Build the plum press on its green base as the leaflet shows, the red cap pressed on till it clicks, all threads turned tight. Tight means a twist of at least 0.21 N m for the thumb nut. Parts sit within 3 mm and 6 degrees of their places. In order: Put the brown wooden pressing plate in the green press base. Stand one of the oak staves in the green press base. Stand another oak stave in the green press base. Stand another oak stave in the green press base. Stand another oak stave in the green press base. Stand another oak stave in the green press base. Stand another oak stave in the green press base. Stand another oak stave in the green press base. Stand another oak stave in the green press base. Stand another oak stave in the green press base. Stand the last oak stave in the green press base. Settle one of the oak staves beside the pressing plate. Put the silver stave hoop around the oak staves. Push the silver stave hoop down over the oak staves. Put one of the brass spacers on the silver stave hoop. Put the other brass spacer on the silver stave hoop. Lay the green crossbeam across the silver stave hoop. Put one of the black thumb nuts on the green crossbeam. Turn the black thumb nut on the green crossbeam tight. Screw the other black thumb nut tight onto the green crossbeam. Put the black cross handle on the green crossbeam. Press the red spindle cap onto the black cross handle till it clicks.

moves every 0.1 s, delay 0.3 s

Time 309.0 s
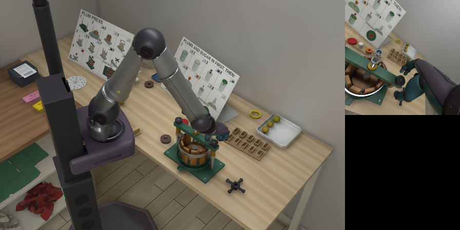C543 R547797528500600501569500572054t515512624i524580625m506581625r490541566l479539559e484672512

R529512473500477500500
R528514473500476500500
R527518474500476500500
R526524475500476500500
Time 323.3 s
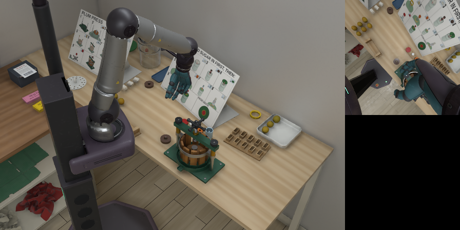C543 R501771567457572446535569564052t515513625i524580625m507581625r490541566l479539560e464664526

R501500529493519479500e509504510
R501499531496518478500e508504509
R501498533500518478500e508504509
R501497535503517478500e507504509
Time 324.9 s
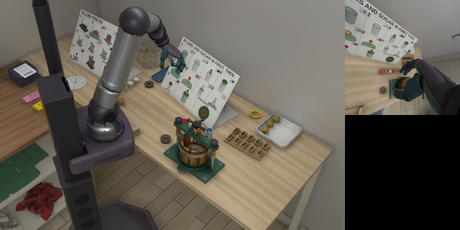C543 R501768609488597479598515514052t515513625i524580625m507581625r490541566l479539560e473668536

R497495508505502497500
R498497504
R499498501
hold
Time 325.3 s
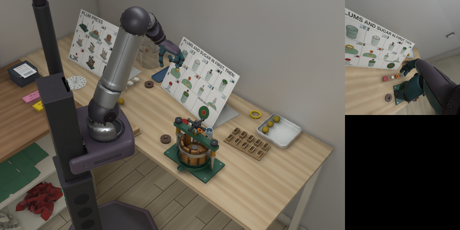C543 R500766615493599489599508510052t515513625i524580625m507581625r490541566l479539560e473669538

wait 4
R500499498
hold
hold
hold
B501501501
R499499498 B506505506
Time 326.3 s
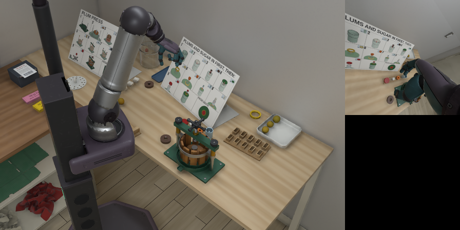C543 R500765616494599490599507510052t515513625i524580625m507581625r490541566l479539560e473669538

B515511514
B525518523
B534525530
B541532537
B547536542
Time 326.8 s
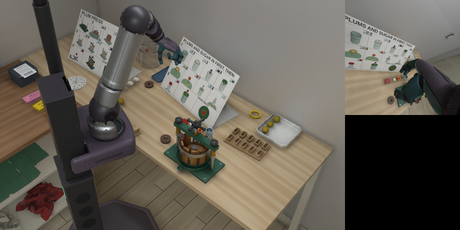C543 R499765619494599491599507512052t515513625i524580625m507581625r490541566l479539560e474668541

B550539546
B552541549
B552541549
B551539547
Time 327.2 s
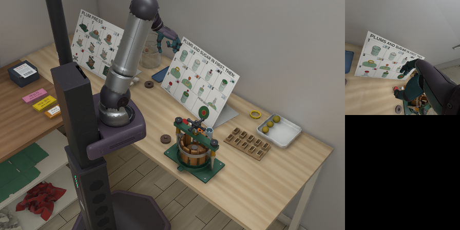C543 R497765650496599490597507524052t515513625i524580625m507581625r490541566l479539560e481668573

B547537544
B542533539
B536527533
B528521526
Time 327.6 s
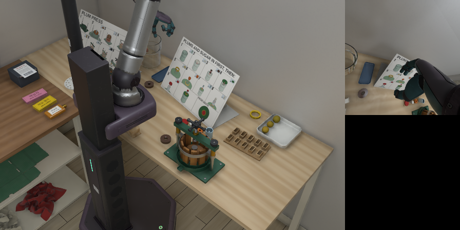C543 R488765684497599489592507537052t515513625i524580625m507581625r490541566l479539560e483668605

B519514518
B509507508
hold
hold
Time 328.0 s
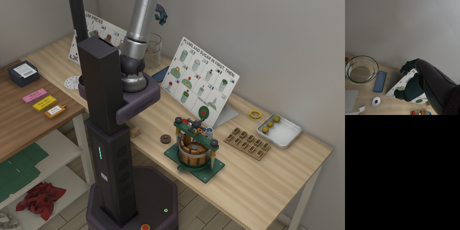C543 R480765705498599489589507546052t515513625i524580625m507581625r490541566l479539560e482668623

hold
hold
hold
hold
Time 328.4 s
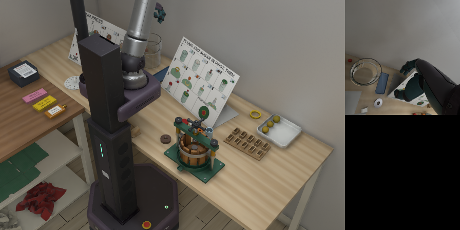C543 R479765706498599489588507546052t515513625i524580625m507581625r490541566l479539560e483668623

hold
R492509514t500492500i500508500m500508500
R483519531t500480500i500520500m500520500
R475528545t500476499i500524499m500524500
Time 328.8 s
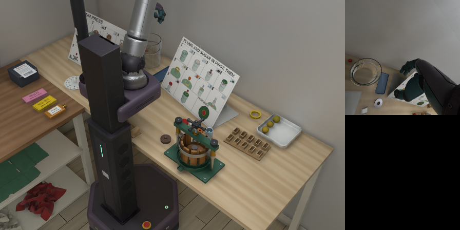C543 R479765707498599489588507546052t515513625i524580625m507581625r490541566l479539560e483668624

R472532550t500482498
R472532550e496539560
R472532549e492541557
R472532550e488543554
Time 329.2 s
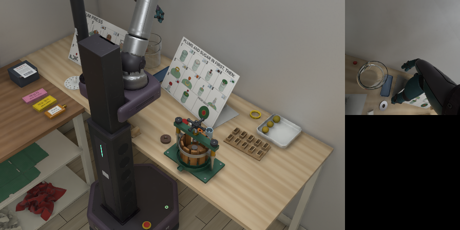C543 R473772718498599488588507546096t515490624i524605625m507604626r490541566l479539560e484676638

R471533550501500500500e483545551
R471533551
R471532551
R472532550
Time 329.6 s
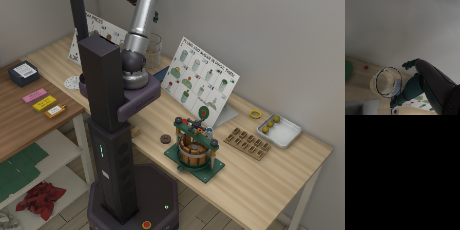C543 R464782735498599488588507546096t515488623i524606624m507606625r490541566l479539560e481689656

R473533548
R481539534
R489546519e486541522
R496552507e494536516
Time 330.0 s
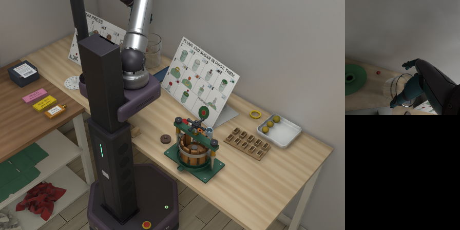C543 R455793751498599488588507546096t515488623i524606624m507606625r490541566l479539560e472705669

R499555501
R500555500
R500553499
R500548499
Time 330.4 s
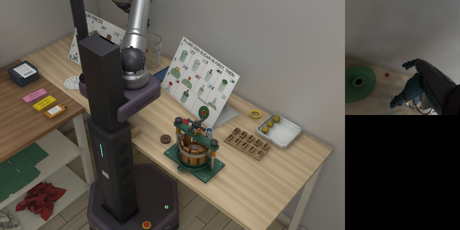C543 R452808756498599488588507546096t515488623i524606624m507606625r490541566l479539560e468717675

R501543499
R502536500
R502529499501500500500e498523506
R502521499
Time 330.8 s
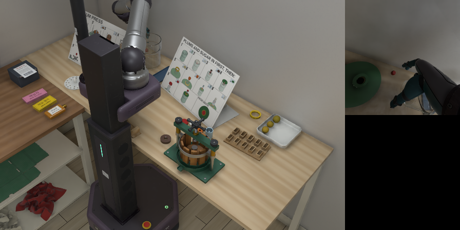C543 R452824756498599489588507546096t515488623i524606624m507606625r490541566l479539560e466726679

R501513499
R501507499
hold
hold
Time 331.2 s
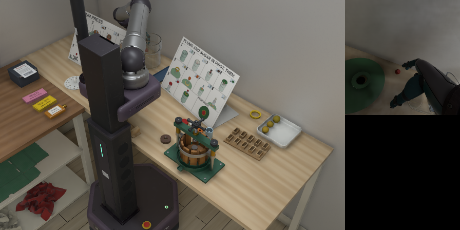C543 R453833756498599489588507546096t515488623i524606624m507606625r490541566l479539560e466731680

R500500499
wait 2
R503505500
R507512501
R508517501
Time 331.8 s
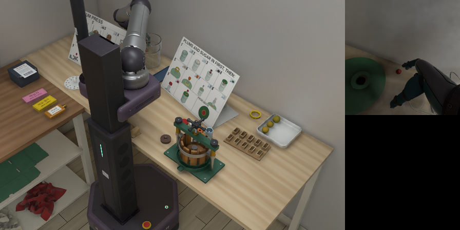C543 R453834757498599489588507546096t515488623i524606624m507606625r490541566l479539560e465732680

R507517501
R504515500
R502514499
R501512499
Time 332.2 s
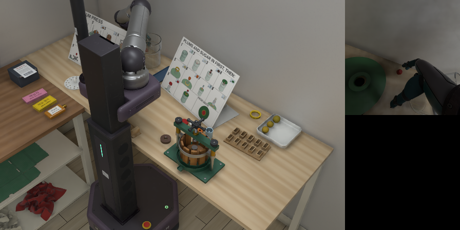C543 R455837757498599489588507546096t515488623i524606624m507606625r490541566l479539560e466736681

R501510498
R500507498
hold
hold
